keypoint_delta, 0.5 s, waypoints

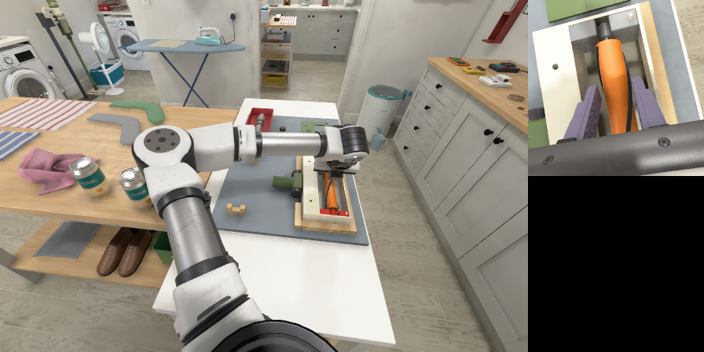R 200 458 510, 7 84 54, 99 0 -13, 36. Base. Camera 513, 0 68 73, 100 0 0

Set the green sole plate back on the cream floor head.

R497456570505498501496498503
